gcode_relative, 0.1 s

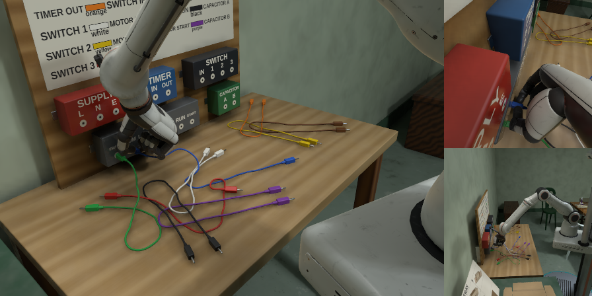R 729 273 46, 33 39 -86, 29 -91 -30, 0, tips 24 53 153, 26 81 156, 9 62 94, -14 59 82, -31 58 75. Base. Camera -104 423 497, 79 -37 -48, -44 -90 -4

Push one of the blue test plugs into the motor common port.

G91 G1 X0.7 Y-0.3 Z-0.5 A0.0 B0.0 C0.0 S9.7
M100 (thumb) 0.2 -1.6 0.8
M100 (index) 0.1 2.1 0.5
M100 (middle) 0.0 0.4 1.2
M100 (ring) 0.1 -1.7 -1.0
